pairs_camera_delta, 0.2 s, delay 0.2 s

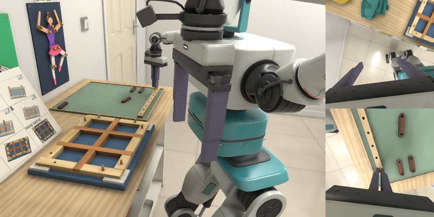R -43 -134 1441, -3 91 42, -80 -27 54, 7. L 53 42 454, -4 91 41, -28 -41 87, 128. Base. Camera 537, 3 -91 -41

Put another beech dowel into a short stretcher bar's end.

R: position x=-26 y=-14 z=-76 rotation rx=-0.1 ry=-3.3 rz=-1.3 grip=-6 | L: position x=+0 y=+0 z=+0 | base forward=+0 left=+0 turn_left=+0.0
